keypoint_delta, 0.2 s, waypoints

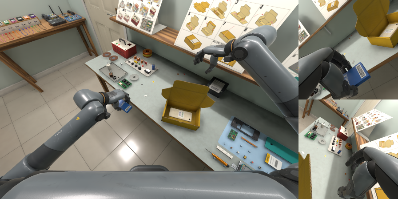R 267 358 463, -6 99 11, -50 -13 86, 57, tips 17 10 123, 27 84 125, 6 84 125, -16 83 121. L -143 523 342, 11 98 13, -62 17 -77, 39, tips 17 -14 123, 26 -69 125, 6 -69 125, -14 -43 56. Base. Head 0 54. Camera 1469, 0 81 58, 100 0 0

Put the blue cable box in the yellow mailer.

R499500500498499504503500496t500500500i500500500m500500500r500500500 L499500500510497511492502489t501483497i500508498m500508498r500500500 B491500438
